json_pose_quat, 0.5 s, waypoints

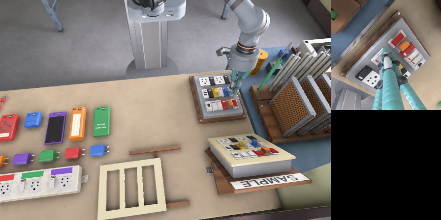R 629 312 68, 22 0 -98, 98 0 22, 2. Base. Camera 1081 -36 773, -49 7 -87, 13 99 1
{"arm": {"position": [0.629, 0.312, 0.068], "rotation": [0.079, 0.704, 0.702, 0.079], "gripper": 0.002}, "base": [0.000, 0.000, 0.000]}

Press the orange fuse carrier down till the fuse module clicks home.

{"arm": {"position": [0.630, 0.312, 0.043], "rotation": [0.078, 0.704, 0.702, 0.078], "gripper": 0.000}}
